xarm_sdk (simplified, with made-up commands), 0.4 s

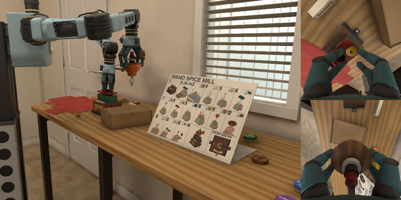R 490 -158 302, 0 0 -100, 92 39 0, 76, tips 18 -45 131, 19 47 131, -19 47 131, -19 -45 131. L 409 55 154, -7 3 -100, -37 -93 0, 29, tips 18 23 131, 19 -23 131, -19 -22 131, -19 23 131. Base. Camera 158 -1412 406, 32 92 -21, 95 -32 1
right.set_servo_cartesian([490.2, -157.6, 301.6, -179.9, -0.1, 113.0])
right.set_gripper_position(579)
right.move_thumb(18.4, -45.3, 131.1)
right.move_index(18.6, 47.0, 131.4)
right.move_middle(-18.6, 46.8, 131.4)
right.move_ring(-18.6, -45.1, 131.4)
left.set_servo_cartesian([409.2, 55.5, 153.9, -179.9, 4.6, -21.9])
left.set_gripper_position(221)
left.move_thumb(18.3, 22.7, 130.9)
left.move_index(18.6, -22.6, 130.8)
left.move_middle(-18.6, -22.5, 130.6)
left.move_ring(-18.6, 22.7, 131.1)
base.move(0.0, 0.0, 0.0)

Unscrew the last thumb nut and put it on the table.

right.set_servo_cartesian([490.0, -157.7, 302.8, -179.9, 0.0, 113.0])
right.set_gripper_position(467)
right.move_thumb(17.7, -16.7, 128.0)
right.move_index(21.6, 3.0, 122.4)
right.move_middle(-15.6, 3.8, 122.4)
right.move_ring(-15.6, -5.1, 122.4)
left.set_servo_cartesian([424.5, 66.5, 153.5, -180.0, 4.8, -87.9])
left.set_gripper_position(223)
left.move_thumb(18.3, 22.9, 130.7)
left.move_index(18.6, -22.7, 130.7)
left.move_middle(-18.6, -22.4, 130.7)
left.move_ring(-18.6, 22.7, 130.9)
base.move(0.1, 0.2, 0.0)
